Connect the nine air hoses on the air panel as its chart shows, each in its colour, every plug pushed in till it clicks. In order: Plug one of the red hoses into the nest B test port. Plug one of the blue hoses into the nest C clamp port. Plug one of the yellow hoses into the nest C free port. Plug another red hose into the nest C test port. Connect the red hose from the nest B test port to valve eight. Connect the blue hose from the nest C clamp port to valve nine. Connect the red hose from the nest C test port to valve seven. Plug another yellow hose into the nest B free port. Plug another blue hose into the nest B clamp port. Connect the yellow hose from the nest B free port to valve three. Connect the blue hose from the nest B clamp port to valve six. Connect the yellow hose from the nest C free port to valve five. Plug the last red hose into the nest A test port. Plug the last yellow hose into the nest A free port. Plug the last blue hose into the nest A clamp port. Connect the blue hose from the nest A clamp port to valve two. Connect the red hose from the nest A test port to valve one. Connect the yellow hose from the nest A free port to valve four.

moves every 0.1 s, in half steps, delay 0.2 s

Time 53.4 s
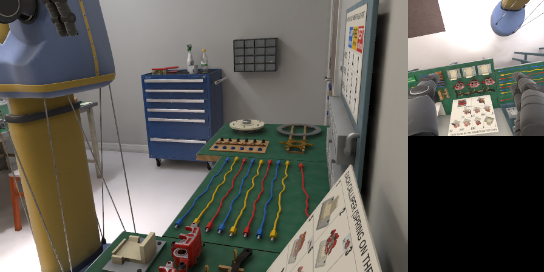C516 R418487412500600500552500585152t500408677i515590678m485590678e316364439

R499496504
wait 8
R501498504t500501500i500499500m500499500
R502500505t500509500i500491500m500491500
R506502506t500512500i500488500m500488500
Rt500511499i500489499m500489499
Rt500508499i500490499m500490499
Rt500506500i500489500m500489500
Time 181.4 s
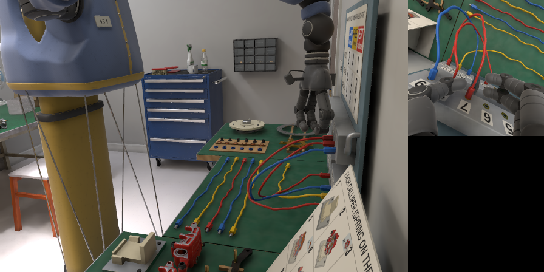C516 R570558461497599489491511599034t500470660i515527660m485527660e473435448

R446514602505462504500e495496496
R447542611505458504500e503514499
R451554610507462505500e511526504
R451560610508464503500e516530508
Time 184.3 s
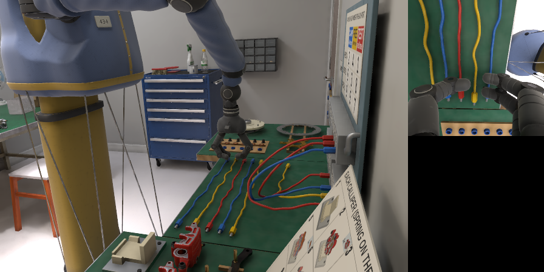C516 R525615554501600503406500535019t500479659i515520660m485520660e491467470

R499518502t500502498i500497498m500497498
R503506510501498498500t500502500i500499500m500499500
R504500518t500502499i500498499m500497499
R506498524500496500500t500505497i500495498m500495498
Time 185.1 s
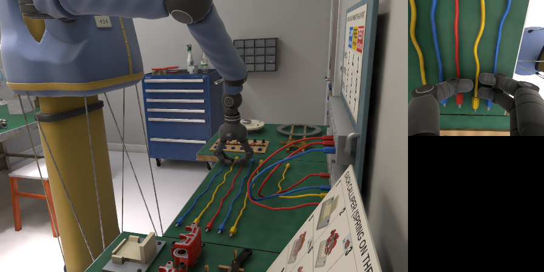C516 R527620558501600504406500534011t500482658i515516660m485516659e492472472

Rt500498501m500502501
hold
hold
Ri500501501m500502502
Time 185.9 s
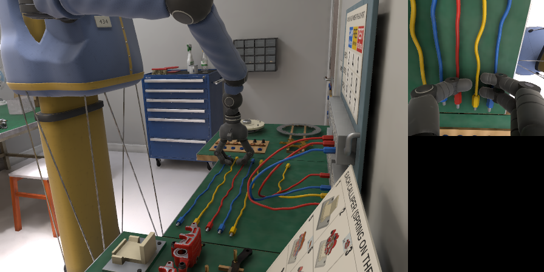C516 R527620558501600504406500533013t500482659i515517660m485517661e492472473

Rt500500499i500495500m500494500
R499504504i500495500m500494499
Rt500498500i500495500m500499499
Ri500495500
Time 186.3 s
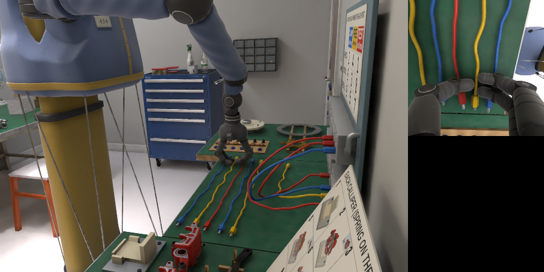C516 R527620558501600504406499533006t500484658i515512660m485512661e492472473

Ri500494500
hold
Ri500494499
Ri500494499
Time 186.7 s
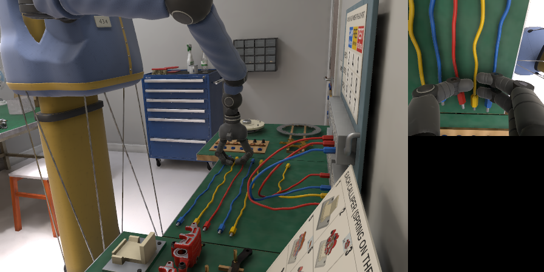C516 R527620558501600504406499533005t500483658i515509661m485512660e493472473

Rt500501500i500499499
Rt500503499i500498498m500498499
R502498501498500499500t500505498i500496498m500497499
R501490503t500505498i500495498m500496498e503488503
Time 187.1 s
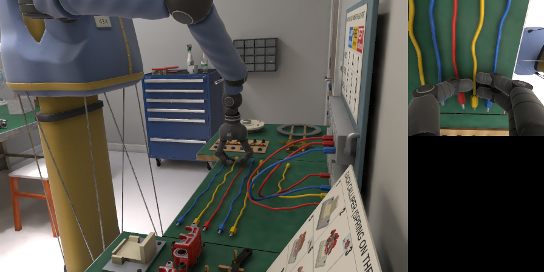C516 R527620558501600504406499533004t500484658i515509660m485513660e493472473

R499480504498500499500i500495498
R497468503496500501500m500497499
R497458501t500504498m500497499
R501458503497500501500i500496498
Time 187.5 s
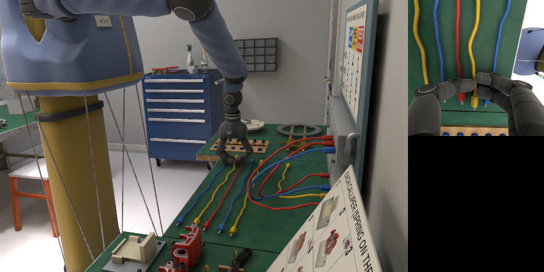C516 R527616558501600502406500533000t500486658i515507660m485511659e494469474

R500468500497500501500m500497499
R499478502
Ri500495498
hold
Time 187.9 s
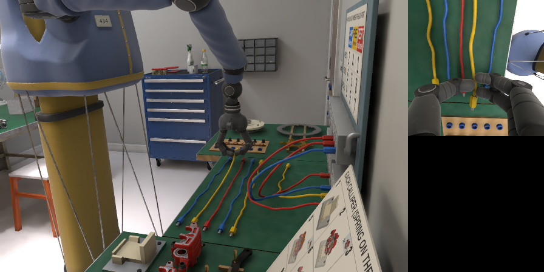C516 R527610558500600501406500533000t500486658i515507660m485510659e494464474

R499498502
Rt500504498
R500494500498502499500
R499484496497512501500m500497499
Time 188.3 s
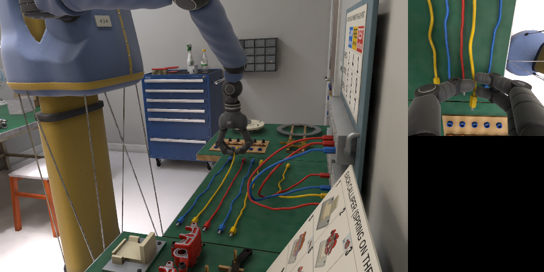C516 R527609558500600501406500533000t500486658i515506660m485510659e494464474

R503470486499524502500
R506452466500542500500e478478462
R510440448500556500500e470472449
R513434436497562501500e465468445
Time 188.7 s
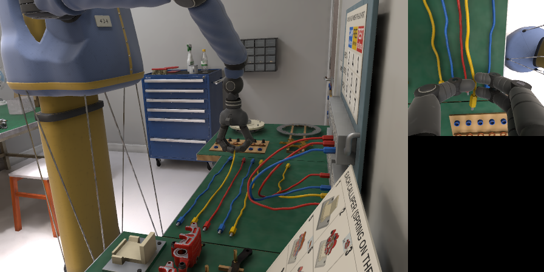C516 R528603554500600500413500550000t500486658i515506660m485510660e491461470

R513436435497564501500e462474446
R515434435499564502500e463472444
R518440432497562501500
R527450427496560499500
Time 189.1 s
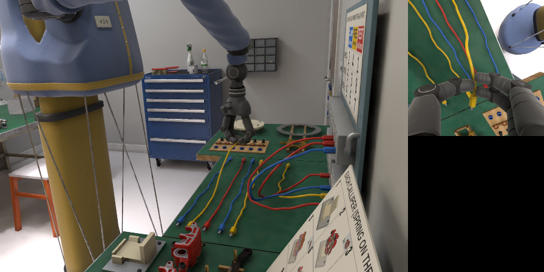C516 R531590540500600500445500584000t500486658i515506660m485510660e483454458

R538472420496552501500
R555494414494542500500
R565516409490534498500e496508494
R569526410489530496500e502512501
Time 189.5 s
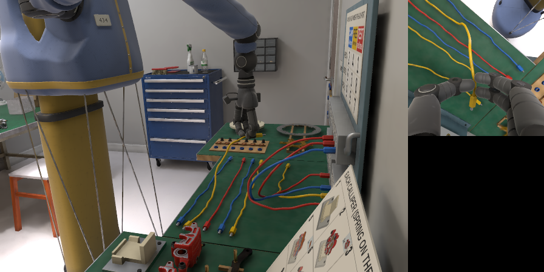C516 R539583522500600497481503598000t500486658i515506660m485510660e477452450

R571526411489528496500t500505498e505518504
R569526410489528496500e510522508
R566532413489528494500e512530513
R567530420489528494500i500495498m500497498
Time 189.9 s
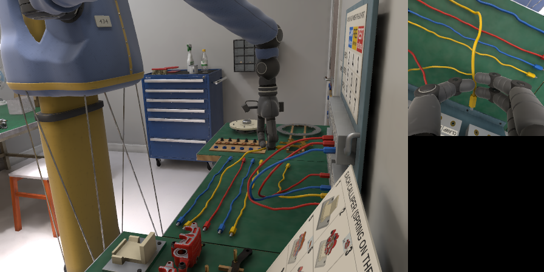C516 R554589502500600491504509599000t500487658i515506660m485510660e478455451

R558532434491524495500
R544522456493518495500
R530516477495510496500
R524508492
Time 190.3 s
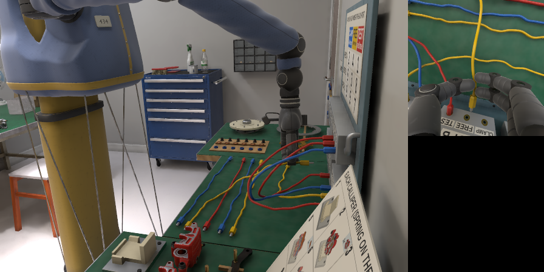C516 R567596487500599486522514596000t500487658i515506661m485510660e481461455

R518502498497500497500
R511500500
R504498501
hold
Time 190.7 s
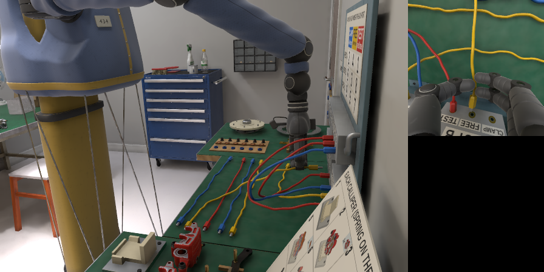C516 R571597485501599484524515596000t500487658i515506661m485510660e483463457

hold
hold
hold
hold
